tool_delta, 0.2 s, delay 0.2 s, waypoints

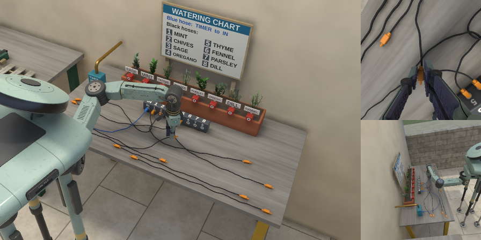R 35 1239 1245, -1 100 -1, -28 0 96, 13. Base. Camera 1320, 4 67 74, 100 -6 0

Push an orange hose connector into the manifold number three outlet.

R502560500500500465487 B500500500
